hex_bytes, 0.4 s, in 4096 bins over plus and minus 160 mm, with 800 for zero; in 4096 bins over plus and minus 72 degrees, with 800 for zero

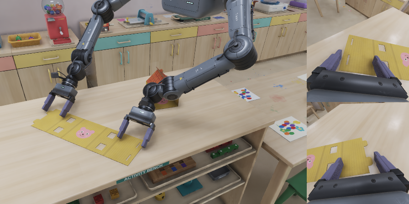R -417 619 866, -36 57 -74, -89 2 45, 94. L -62 619 691, -37 57 -73, -90 -3 43, 94. Base. Camera 1419, 2 54 84, 100 -3 0

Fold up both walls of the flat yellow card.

8317D17E58008067FA00082F82A7DB800800800000800800800
